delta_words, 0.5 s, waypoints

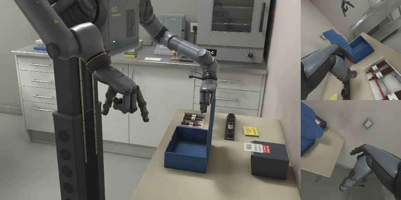R -65 332 787, 0 100 0, 90 0 -44, 71, tips 17 -13 122, 29 105 124, 6 44 75, -13 40 67. L 238 513 1283, -1 94 -33, 19 32 93, 16, tips 17 -24 124, 26 -69 125, 6 -44 75, -13 -40 66. Base. Camera 613, 0 35 94, 100 -1 0

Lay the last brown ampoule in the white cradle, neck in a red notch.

R right 0 open 1t500500500i500501500m500500500r500500500 L right 40 down 5 near 30 tipnear 7 ccw 1 tipright 31t500500500i500501500m500500500r500500500 B500500500
